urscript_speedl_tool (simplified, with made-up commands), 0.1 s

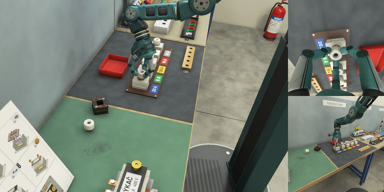R 43 672 995, 1 100 1, -64 0 77, 29, tips 0 -23 151, 20 11 151, -20 12 151. Base. Camera 749, 5 62 78, 100 -8 0

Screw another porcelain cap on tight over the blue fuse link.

speedl(in_tool([0.000, 0.000, 0.000, -0.02, -0.01, 2.08]), a=5)
rq_move(230)
set_thumb([0.000, 0.000, 0.000])
set_index([0.000, 0.000, 0.000])
set_middle([0.000, 0.000, 0.000])
set_base([0.000, 0.000, 0.00])
